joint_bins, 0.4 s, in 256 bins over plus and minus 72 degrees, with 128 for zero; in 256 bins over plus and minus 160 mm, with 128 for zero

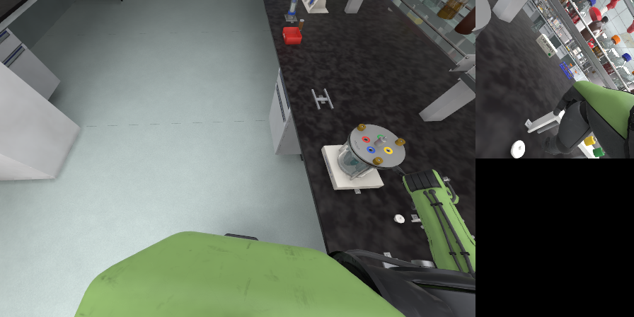R joints -4 51 85 -82 72, 363 -626 961, -22 -27 -94, 29 -93 21, 29, tips 15 16 125, 15 77 126, 7 43 74, -10 40 66. Torso joints 851. Base. Camera 115 8 1589, 48 6 -87, 13 -99 0

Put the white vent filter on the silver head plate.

142 119 101 134 105 76 128 128 128 128 128 128 128 128 128 128 128 128 128 128 128 128
